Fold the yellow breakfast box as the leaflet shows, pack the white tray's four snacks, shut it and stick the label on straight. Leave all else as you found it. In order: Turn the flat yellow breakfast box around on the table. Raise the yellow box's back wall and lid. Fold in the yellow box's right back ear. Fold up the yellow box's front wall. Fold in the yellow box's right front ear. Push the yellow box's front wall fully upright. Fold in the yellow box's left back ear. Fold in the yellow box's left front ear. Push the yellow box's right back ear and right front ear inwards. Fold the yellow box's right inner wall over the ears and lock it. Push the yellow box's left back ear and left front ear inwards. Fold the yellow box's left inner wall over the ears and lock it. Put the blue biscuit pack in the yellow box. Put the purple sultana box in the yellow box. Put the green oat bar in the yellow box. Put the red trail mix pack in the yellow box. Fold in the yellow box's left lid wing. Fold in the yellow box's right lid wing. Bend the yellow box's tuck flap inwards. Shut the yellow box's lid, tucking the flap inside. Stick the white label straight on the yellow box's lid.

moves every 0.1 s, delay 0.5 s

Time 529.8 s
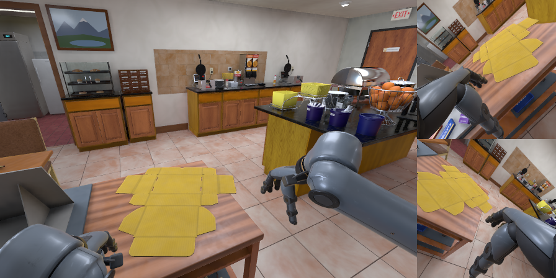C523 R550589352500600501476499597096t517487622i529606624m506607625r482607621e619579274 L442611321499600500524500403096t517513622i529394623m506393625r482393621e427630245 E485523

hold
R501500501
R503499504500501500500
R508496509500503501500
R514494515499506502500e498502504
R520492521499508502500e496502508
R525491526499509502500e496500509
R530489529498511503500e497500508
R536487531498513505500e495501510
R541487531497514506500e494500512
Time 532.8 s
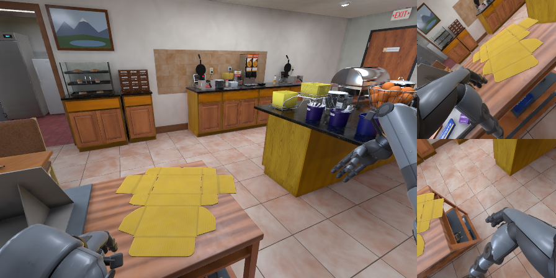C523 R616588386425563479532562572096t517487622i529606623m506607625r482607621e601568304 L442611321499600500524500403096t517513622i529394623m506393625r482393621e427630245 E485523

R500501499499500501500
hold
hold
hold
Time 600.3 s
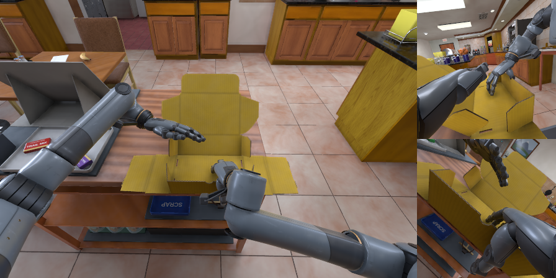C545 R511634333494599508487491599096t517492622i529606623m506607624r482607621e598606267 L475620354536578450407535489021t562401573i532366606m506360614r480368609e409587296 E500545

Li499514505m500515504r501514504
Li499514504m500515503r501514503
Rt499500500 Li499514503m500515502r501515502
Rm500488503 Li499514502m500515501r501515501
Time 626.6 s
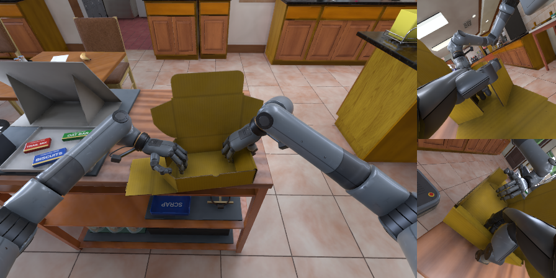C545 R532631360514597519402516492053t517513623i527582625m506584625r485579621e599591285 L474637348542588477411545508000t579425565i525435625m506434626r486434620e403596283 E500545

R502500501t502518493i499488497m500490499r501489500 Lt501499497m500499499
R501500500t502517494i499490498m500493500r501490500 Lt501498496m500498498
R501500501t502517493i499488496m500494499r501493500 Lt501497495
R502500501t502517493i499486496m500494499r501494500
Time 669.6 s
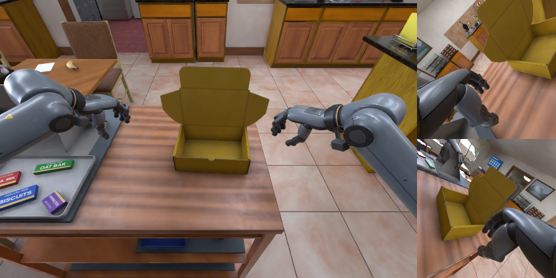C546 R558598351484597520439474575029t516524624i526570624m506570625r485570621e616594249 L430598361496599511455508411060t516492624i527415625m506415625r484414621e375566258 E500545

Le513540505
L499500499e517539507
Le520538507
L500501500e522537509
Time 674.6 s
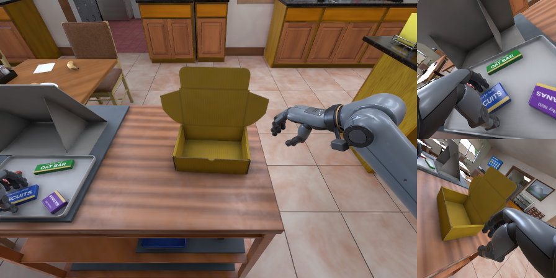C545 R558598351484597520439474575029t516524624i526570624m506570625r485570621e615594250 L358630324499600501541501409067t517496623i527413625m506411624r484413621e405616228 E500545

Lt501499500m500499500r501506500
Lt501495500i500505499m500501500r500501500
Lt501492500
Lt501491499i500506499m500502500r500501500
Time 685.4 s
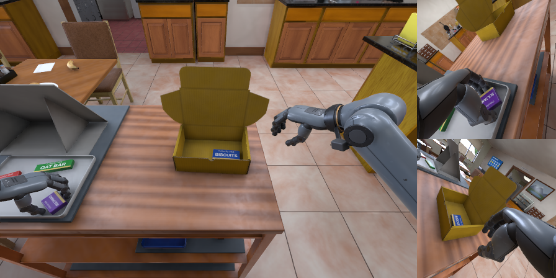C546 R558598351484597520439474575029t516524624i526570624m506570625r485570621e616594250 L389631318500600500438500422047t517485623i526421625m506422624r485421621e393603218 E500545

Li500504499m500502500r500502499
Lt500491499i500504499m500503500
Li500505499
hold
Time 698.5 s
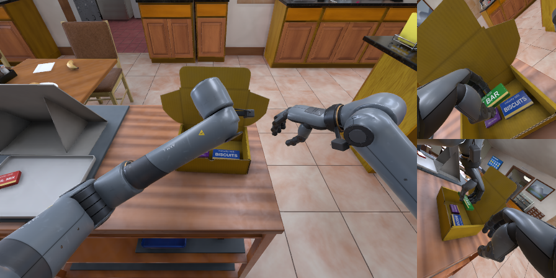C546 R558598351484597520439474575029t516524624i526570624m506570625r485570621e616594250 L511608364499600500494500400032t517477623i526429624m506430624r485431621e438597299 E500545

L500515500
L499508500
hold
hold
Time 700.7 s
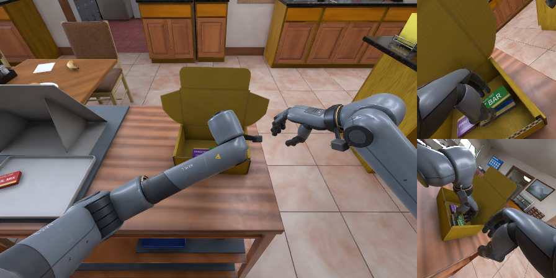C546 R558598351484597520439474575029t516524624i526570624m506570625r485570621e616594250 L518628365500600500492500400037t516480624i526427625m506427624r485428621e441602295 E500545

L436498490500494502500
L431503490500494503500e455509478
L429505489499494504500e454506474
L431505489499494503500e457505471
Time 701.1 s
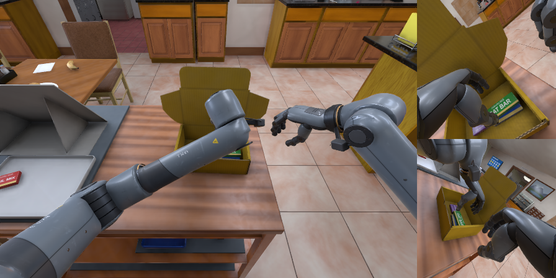C546 R558598351484597520439474575029t516524624i526570624m506570625r485570621e616594250 L514610365500600500493500400064t516493624i527413625m506413624r484413621e438598299 E500545

L431505489499493503500e459503468
L430505489500493504500
L431504489500494504500
L431504489499494503500
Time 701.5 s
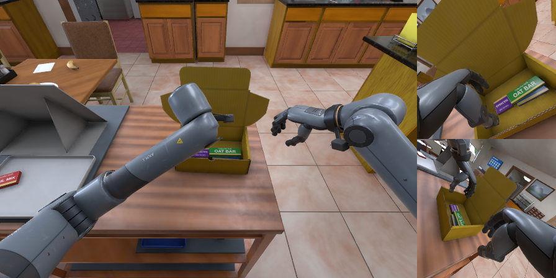C546 R558598351484597520439474575029t516524624i526570624m506570625r485570621e616594250 L491609361497600501500501400065t516494624i527413625m506413624r484412621e425601293 E500545

L431504489499493503500
L431504488500493503500
L431504488500494503500e475490460
L431504488500494504500
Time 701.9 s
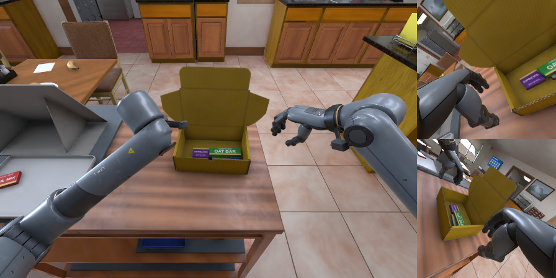C546 R558598351483597520439474575029t516524624i526570624m506570625r485570621e616594250 L461611357492600500510500400065t516494624i527413625m506413624r484412621e407603279 E500545

L431504489500493504500
L432504489500493503500
L432504489500494503500
L431504488500494503500
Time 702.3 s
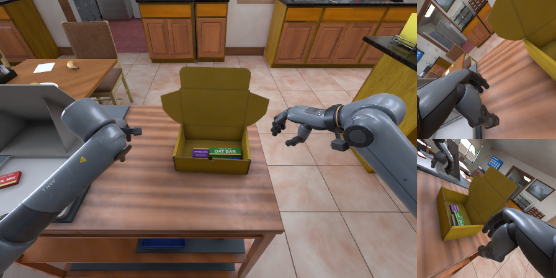C546 R558598351483597520439474575029t516524624i526570624m506570625r485570621e616594250 L428612352488599498520501402065t516494624i527413625m506413624r484412621e391600258 E500545

L432504488500493503500
L433504488500493504500
L433504488499494504500e494491487
L433504488499494503500e494490491
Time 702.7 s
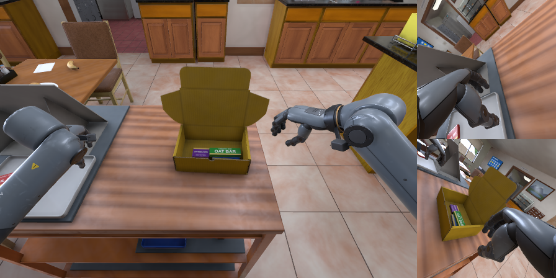C546 R558598351484597520439474575029t516524624i526570624m506570625r485570621e616594250 L402614348484599497528501404065t516494624i527413625m506413624r484412621e386597247 E500545

L432504488500494503500e495492495
L434504489501494503500e496493498
L446504491500495503500
L461502494500496503500
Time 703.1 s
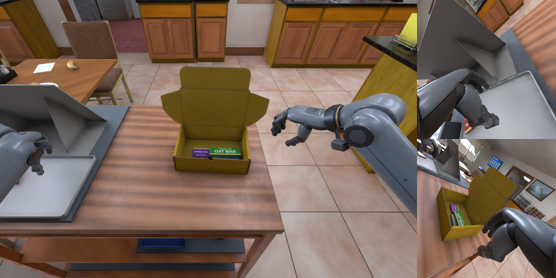C546 R558598351484597520439474575029t516524624i526570624m506570625r485570621e616594250 L372615343480598495536503407065t516494624i527413625m506413624r484412621e384595237 E500545

L481501497
L495500499
hold
hold
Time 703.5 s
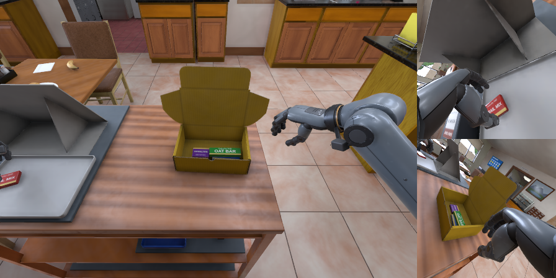C546 R558598351484597520439474575029t516524624i526570624m506570625r485570621e616594250 L343616339477597493544504410065t516494624i527413625m506413624r484412621e381591235 E500545

hold
hold
L501501500
hold
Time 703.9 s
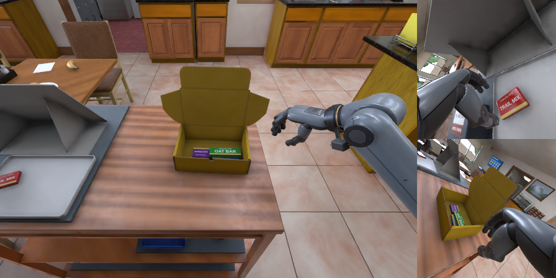C546 R558598351484597520439474575029t516524624i526570624m506570625r485570621e616594250 L332617337475596492547505412065t516494624i527413625m506413624r484412621e381590235 E500545

hold
L500500501
hold
L500500500
L502502500500501500500t500503500i500497500m500496501r500497500
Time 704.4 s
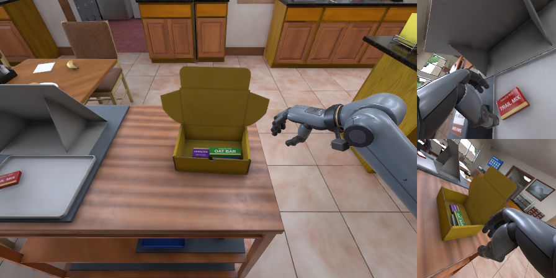C546 R558598351484597520439474575029t516524624i526570624m506570625r485570621e616594250 L332617337475596492547505412065t516494624i527413625m506413624r484412621e381590235 E500545

L504506500500503500500
L507513500500505500500i500497500m500497500
L510519500500508500500
L510520500500507500500
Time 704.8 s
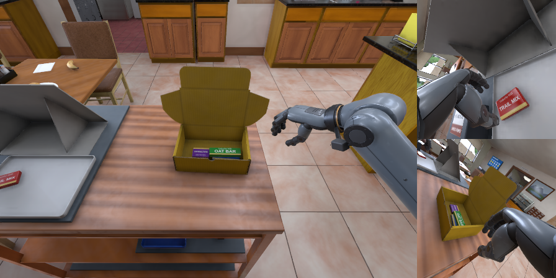C546 R558598351484597520439474575029t516524624i526570624m506570625r485570621e616594250 L332617338475596492547505412065t516494624i527413625m506413624r484412621e381590236 E500545

L507519500500505500500
L503517500
L501515500
L500511500
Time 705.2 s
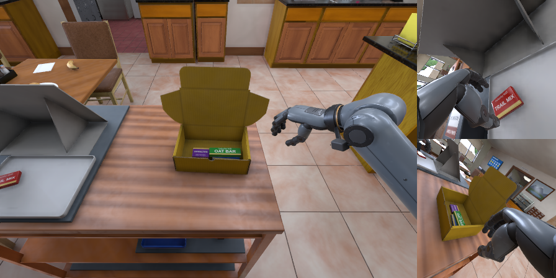C546 R558598351484597520439474575029t516524624i526570624m506570625r485570621e616594250 L335622338474596494540505409071t516497624i528410625m506409625r484410621e382592234 E500545

L500507500
Lt501500500
Lt502500500
L499506499t503500500
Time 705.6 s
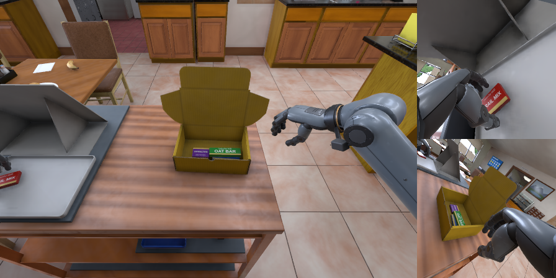C546 R558598351484597520439474575029t516524624i526570624m506570625r485570621e616594250 L337629338474596495536505407071t516497624i528409625m506409624r484410621e383594232 E500545

hold
Lt504500500
hold
L499505499
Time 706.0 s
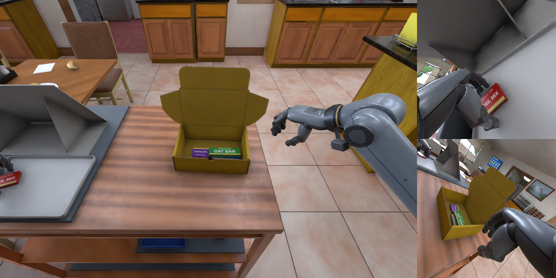C546 R557598351483597520439474575029t516524624i526570624m506570625r485570621e615594250 L337630338474596495536505407072t515497623i528409625m506409624r484410621e383594233 E500545

L499504499t504500501
Lt504500501
L500503499t504500501
hold
Lt504500500
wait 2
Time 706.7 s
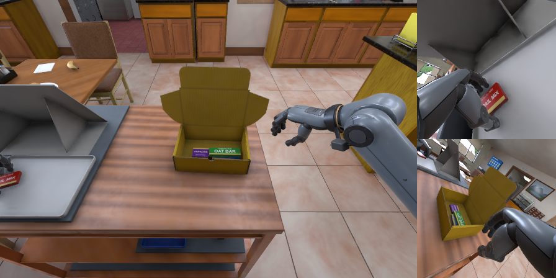C546 R558598351484597520439474575029t516524624i526570624m506570625r485570621e615594250 L337630338474596494536504407072t516497624i528409625m506409624r484410621e383594233 E500545

Lt501496500i499506500m500506500r500505500
Lt500490500i499511500m500511500r501511500
Lt500488500i499512500m500512500r501511500
Lt500488500i499512500m500512500r501512500
Lt501488500i499512500m500512500r501512500
Lt501489500i499512500m500512500r501512500
Lt501489500i499511500m500511500
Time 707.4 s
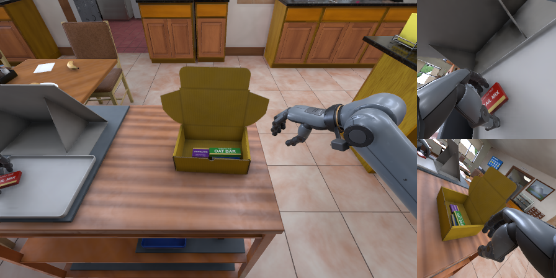C546 R558598351484597520439474575029t516524624i526570624m506570625r485570621e616594250 L337630338474596495536504407069t517497624i527412625m506412624r484412621e383594233 E500545

Lt501489500i499506500m500505500r501506500
Lt501488500i499506500m500505500
Lt501487499i500504499
Lt502495499i499507499m500504499r501506500
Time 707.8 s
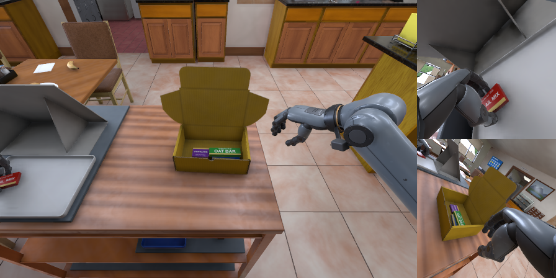C546 R558598351484597520439474575029t516524624i526570624m506570625r485570621e615594250 L337630338474596495536504407044t515488624i526427625m506427625r485427621e383594233 E500545

Lt502489497i499512497m500507498r501509500
Lt503484496i499514496m500508497
Lt502483497
hold
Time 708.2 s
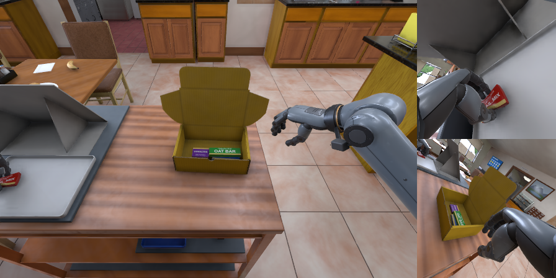C546 R558598351484597520439474575029t516524624i526570624m506570625r485570621e615594250 L337630338474596495536505407032t515481624i525432626m506433625r486435621e383594233 E500545

Lt502487497m500504499r500502499
Lt502487497i499507499m500505499r500503499
Lt502489497
Lt501491498i499506499
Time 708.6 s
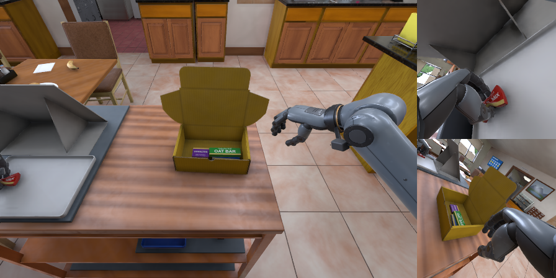C546 R558598351484597520439474575029t516524624i526570624m506570625r485570621e616594250 L337630338474596495536505407018t516474623i525442623m506438624r487443622e383594232 E500545

Lt501493499m500504499r500503500
L500500500t501496500i500503500
L500496500t501497500i500502500m500503500
L501486500t501496500r500502499
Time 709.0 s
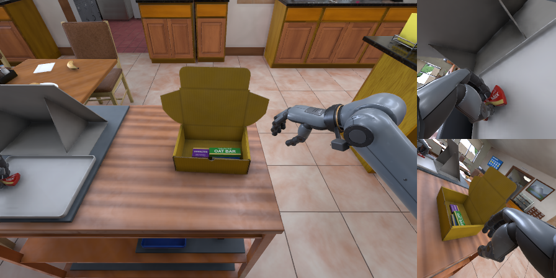C546 R558598351484597520439474575029t516524624i526570624m506570625r485570621e616594250 L337630338474596495536505407015t516472623i525442624m506439624r487444621e383594232 E500545

L503473500t500495499m500503499r500503499
L516469503500502500500m500503499
L537475507500503500500t500495499
L553483511500504500500r500502500
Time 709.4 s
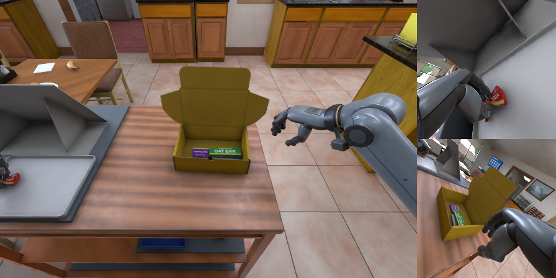C546 R558598351484597520439474575029t516524624i526570624m506570625r485570621e616594250 L337630338474596495536505407018t517475624i524442625m506440625r487446622e383594232 E500545

L563490513500505500500
L566494514500506500500
L568495515500506500500e501503513
L568494515500506500500
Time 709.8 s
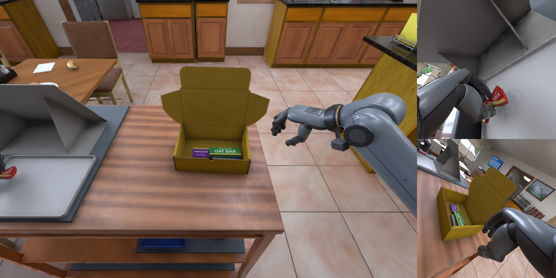C546 R558598351484597520439474575029t516524624i526570624m506570625r485570621e616594250 L342620339474596495534505406019t517477624i525442625m506441625r487447621e382592232 E500545

L569494514500506500500
L569495514500506499500
L568495514499506499500
L568494514499506499500t500495500
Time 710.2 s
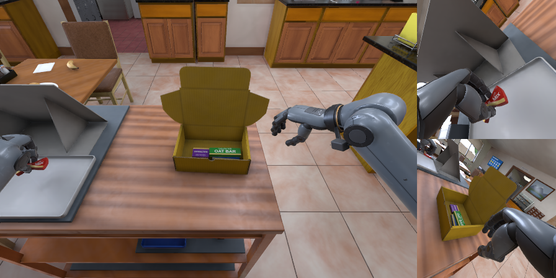C546 R558598351484597520439474575029t516524624i526570624m506570625r485570621e616594250 L373616345473596498526505404019t517477624i525442625m506441625r487448622e383594236 E500545

L568494514500506500500
L569495514500506500500
L569495514500506499500t500494499
L568495514500506499500m500502500r500502499
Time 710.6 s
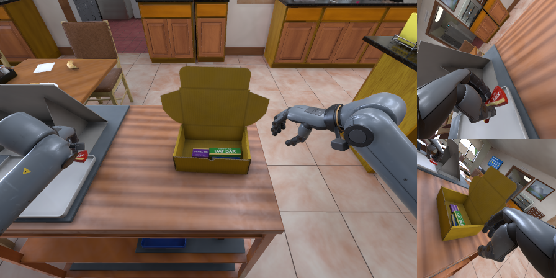C546 R558598351484597520439474575029t516524624i526570624m506570625r485570621e616594250 L402614350473596500518505402019t517477624i525442625m506441625r487448622e385596248 E500545

L569494514500506500500
L568494514500506500500
L568494513500506499500
L569495513500506499500e540495538
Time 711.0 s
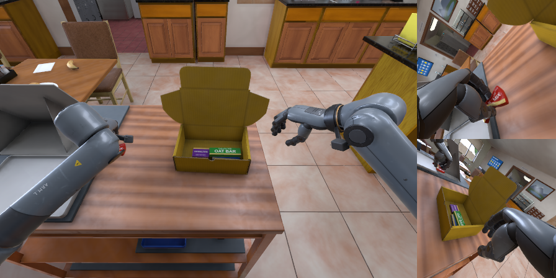C546 R558598351484597520439474575029t516524624i526570624m506570625r485570621e616594250 L428612355473596502511505401020t517478625i524442625m506441625r487448622e391598261 E500545

L568495513500506500500
L563498512500506500500
L555505510500505499500
L539518507500503499500
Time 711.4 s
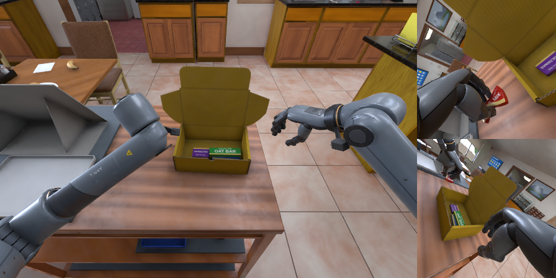C546 R558598351484597520439474575029t516524624i526570624m506570625r485570621e616594250 L461609361474596504501505400019t517477624i524442625m506442625r487449621e410600284 E500545

L519534504
L505542502
L499539501e494510489
L499528500
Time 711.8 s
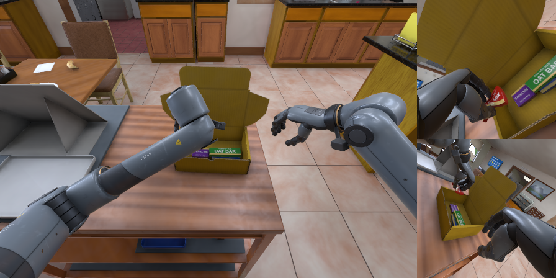C546 R558598351484597520439474575029t516524624i526570624m506570625r485570621e616594250 L488609366474596506494504400019t516477624i524442625m506442626r487450621e427597297 E500545

L499517500
L500508500
Lm500503499
hold
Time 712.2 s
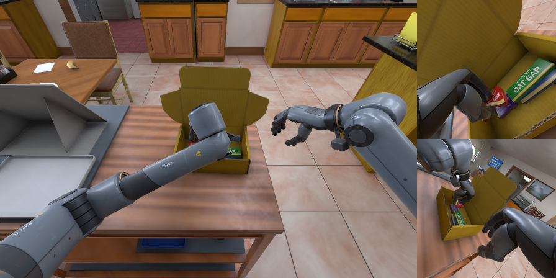C546 R558598351484597520439474575029t516524624i526570624m506570625r485570621e616594250 L494623367474596506493504400019t516477624i524442625m506442626r487450621e431600295 E500545

hold
hold
hold
L499500499
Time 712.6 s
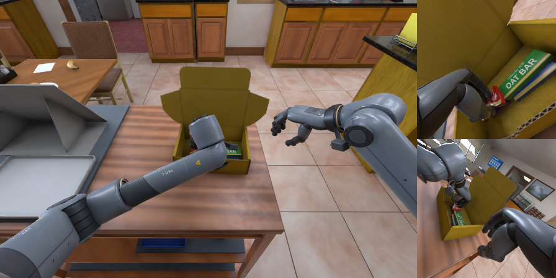C546 R558598351484597520439474575029t516524624i526570624m506570625r485570621e616594250 L493629367474596506492504400019t516477624i524442625m506441626r487450621e429602293 E500545

hold
hold
L500499500
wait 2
Li500503500m500502499
L500499500t500498500i500497501m500496500r499492502
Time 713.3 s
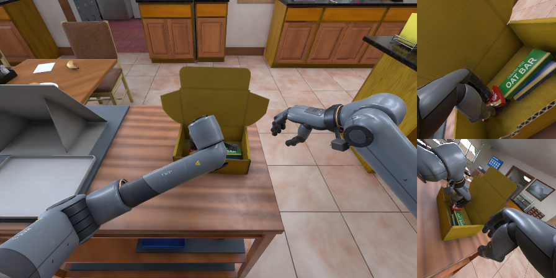C546 R558598351484597520439474575029t516524624i526570624m506570625r485570621e616594250 L493629367474596506492505400019t516477624i524442625m506442626r487450621e429602293 E500545

Lt500505500i501485501m500487500r498482502
Lt500510499i502481499m500484499r497471501
Lt501510499i502482499m500481499r498478500
Li501487498r499488499
